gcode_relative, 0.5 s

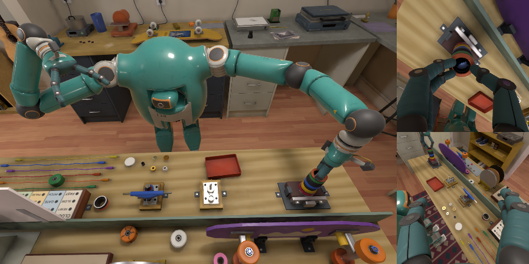R 275 -241 1214, 61 59 -53, 74 -67 10, 126, tips 0 -75 146, 12 74 147, -12 74 147. L 545 494 976, 0 1 -100, 60 -80 0, 25, tips 0 22 145, 12 -20 145, -12 -20 145. Base. Camera 808 72 1543, -67 5 -74, 12 99 -4

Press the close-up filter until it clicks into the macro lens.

T2 G91 G1 X-0.1 Y0.1 Z8.2 A0.2 B-0.2 C-0.4 S4.4
T2 M100 (thumb) 0.0 -19.2 -7.4
T2 M100 (index) 0.0 13.7 -4.3
T2 M100 (middle) 0.0 12.1 -4.5
